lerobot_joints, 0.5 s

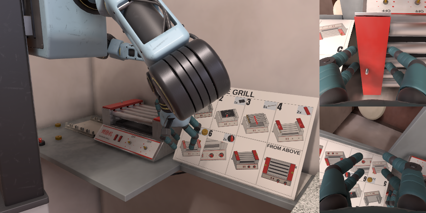R joints -3 57 -50 137 8 -68 -55, 323 -159 142, 44 14 -89, -53 84 -13, 36, tips 19 -26 131, 19 26 131, -19 26 131, -19 -26 131. L joints 56 26 -79 90 59 -85 -13, 452 75 148, 1 0 -100, -25 97 0, 57, tips 18 36 130, 19 -37 131, -19 -37 131, -19 36 131. Torso joints 902. Base. Camera -187 -763 445, 56 79 -24, 82 -58 -1
{"right_j1.pos": -3.2, "right_j2.pos": 57.1, "right_j3.pos": -50.0, "right_j4.pos": 137.1, "right_j5.pos": 8.5, "right_j6.pos": -68.1, "right_j7.pos": -55.0, "right_grip.pos": 32, "right_thumb_x.pos": 18.6, "right_thumb_y.pos": -25.8, "right_thumb_z.pos": 131.2, "right_index_x.pos": 18.6, "right_index_y.pos": 26.1, "right_index_z.pos": 131.3, "right_middle_x.pos": -18.6, "right_middle_y.pos": 26.1, "right_middle_z.pos": 131.3, "right_ring_x.pos": -18.6, "right_ring_y.pos": -25.8, "right_ring_z.pos": 131.3, "left_j1.pos": 55.7, "left_j2.pos": 25.9, "left_j3.pos": -79.1, "left_j4.pos": 90.0, "left_j5.pos": 58.8, "left_j6.pos": -85.0, "left_j7.pos": -13.1, "left_grip.pos": 51, "left_thumb_x.pos": 18.3, "left_thumb_y.pos": 36.1, "left_thumb_z.pos": 130.5, "left_index_x.pos": 18.6, "left_index_y.pos": -37.0, "left_index_z.pos": 130.7, "left_middle_x.pos": -18.6, "left_middle_y.pos": -36.9, "left_middle_z.pos": 130.8, "left_ring_x.pos": -18.6, "left_ring_y.pos": 35.6, "left_ring_z.pos": 130.6, "t1.pos": 901.9, "forward.pos": 0.0, "left.pos": 0.0, "turn_left.pos": 0.0}

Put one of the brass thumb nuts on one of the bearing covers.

{"right_j1.pos": -3.2, "right_j2.pos": 57.1, "right_j3.pos": -50.0, "right_j4.pos": 137.0, "right_j5.pos": 8.4, "right_j6.pos": -68.0, "right_j7.pos": -55.0, "right_grip.pos": 32, "right_thumb_x.pos": 18.6, "right_thumb_y.pos": -26.1, "right_thumb_z.pos": 131.4, "right_index_x.pos": 18.6, "right_index_y.pos": 26.4, "right_index_z.pos": 131.5, "right_middle_x.pos": -18.6, "right_middle_y.pos": 26.4, "right_middle_z.pos": 131.5, "right_ring_x.pos": -18.6, "right_ring_y.pos": -26.1, "right_ring_z.pos": 131.5, "left_j1.pos": 60.6, "left_j2.pos": 33.1, "left_j3.pos": -78.9, "left_j4.pos": 101.7, "left_j5.pos": 65.6, "left_j6.pos": -93.8, "left_j7.pos": -18.6, "left_grip.pos": 51, "left_thumb_x.pos": 18.3, "left_thumb_y.pos": 36.2, "left_thumb_z.pos": 130.4, "left_index_x.pos": 18.6, "left_index_y.pos": -37.0, "left_index_z.pos": 130.7, "left_middle_x.pos": -18.6, "left_middle_y.pos": -37.0, "left_middle_z.pos": 130.8, "left_ring_x.pos": -18.6, "left_ring_y.pos": 36.7, "left_ring_z.pos": 130.7, "t1.pos": 902.2, "forward.pos": 0.0, "left.pos": 0.0, "turn_left.pos": 0.0}
